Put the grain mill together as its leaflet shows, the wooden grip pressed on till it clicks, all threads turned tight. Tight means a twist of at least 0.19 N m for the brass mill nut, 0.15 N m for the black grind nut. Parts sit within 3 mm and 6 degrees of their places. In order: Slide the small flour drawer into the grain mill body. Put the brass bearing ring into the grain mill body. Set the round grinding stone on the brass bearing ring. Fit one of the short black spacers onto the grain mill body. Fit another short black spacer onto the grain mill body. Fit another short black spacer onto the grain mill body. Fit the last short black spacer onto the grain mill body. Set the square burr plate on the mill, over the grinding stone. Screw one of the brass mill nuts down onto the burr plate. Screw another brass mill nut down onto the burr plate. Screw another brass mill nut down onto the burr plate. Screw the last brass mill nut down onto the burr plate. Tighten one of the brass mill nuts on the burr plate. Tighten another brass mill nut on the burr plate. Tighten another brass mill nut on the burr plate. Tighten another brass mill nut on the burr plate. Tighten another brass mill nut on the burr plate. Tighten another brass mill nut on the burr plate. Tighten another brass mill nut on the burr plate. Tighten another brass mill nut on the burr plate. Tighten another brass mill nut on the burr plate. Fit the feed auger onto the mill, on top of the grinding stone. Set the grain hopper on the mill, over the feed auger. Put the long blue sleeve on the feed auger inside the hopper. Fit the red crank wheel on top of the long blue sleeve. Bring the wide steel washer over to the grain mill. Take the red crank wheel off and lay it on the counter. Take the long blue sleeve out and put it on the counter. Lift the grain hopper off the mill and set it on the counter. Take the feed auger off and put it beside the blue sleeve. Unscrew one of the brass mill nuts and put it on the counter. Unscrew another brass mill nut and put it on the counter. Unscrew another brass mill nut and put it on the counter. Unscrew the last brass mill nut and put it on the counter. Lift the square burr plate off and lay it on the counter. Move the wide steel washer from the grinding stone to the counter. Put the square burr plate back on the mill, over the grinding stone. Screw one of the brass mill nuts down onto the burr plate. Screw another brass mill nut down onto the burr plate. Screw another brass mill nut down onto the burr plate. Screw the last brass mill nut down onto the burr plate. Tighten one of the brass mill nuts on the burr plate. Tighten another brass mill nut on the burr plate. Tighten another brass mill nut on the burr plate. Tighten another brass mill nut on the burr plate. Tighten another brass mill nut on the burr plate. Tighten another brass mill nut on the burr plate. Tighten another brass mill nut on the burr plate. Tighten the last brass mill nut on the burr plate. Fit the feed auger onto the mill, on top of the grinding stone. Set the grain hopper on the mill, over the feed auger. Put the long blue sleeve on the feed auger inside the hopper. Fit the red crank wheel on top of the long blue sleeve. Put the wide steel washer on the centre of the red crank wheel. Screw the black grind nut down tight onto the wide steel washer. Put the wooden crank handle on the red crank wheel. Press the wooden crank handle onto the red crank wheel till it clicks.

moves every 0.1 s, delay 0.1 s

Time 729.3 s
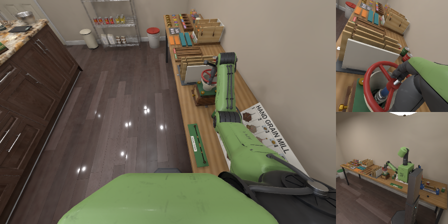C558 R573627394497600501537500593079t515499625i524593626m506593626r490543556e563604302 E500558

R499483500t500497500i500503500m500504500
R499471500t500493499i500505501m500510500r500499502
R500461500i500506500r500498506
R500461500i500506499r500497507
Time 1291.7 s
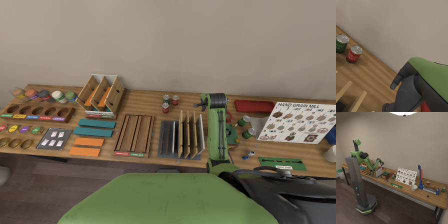C558 R558644347512599501505498600019t515523624i515571626m506543574r490540566e557632261 E500558

R540519477500494484500
R538517476500493484500
R535514476500492485500
R531514478499491486500
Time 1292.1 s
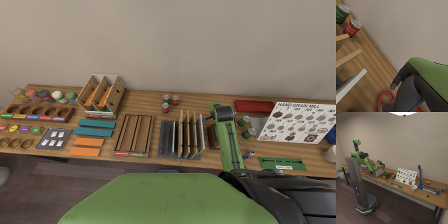C558 R575652338533594504495498600019t515523624i515571626m506543574r490540566e571631246 E500558

R526516481499491488500
R516521488499492492500
R506523495500495497500
R501515499
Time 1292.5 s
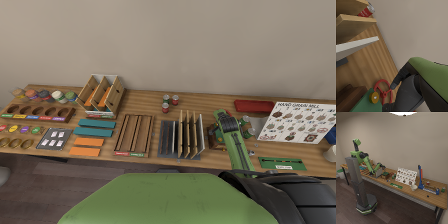C558 R585661332546588508483500598019t515523624i515571626m506543574r490540566e581628234 E500558

R499505500500499500500
hold
R500500500
R500501500
R500509500500496498500
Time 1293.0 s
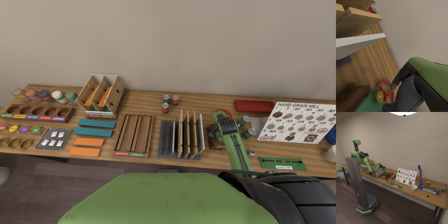C558 R585662332546588509482500598019t515523624i515571626m506543574r490540566e581628233 E500558

R499516499501493497500
R499518499501493497500
R500515499501494497500
R500509500
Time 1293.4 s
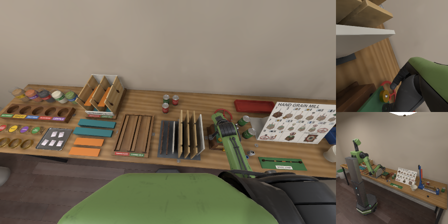C558 R585667332548587513474500597019t515523624i515571626m506543574r490540566e580628230 E500558

R499503500
R499500500500500500500
hold
Rt500504500i500495500
Rt500505500
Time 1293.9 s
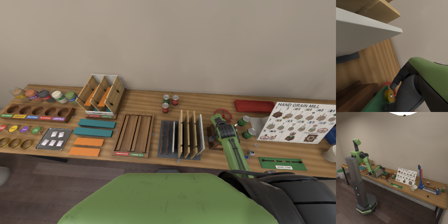C558 R585669332549586515471500596019t515523624i515571626m506543574r490540566e579629230 E500558

Rt500505500i500494500
Rt500505500i500494500
Rt500504500i500494500
Rt500504500i500499500
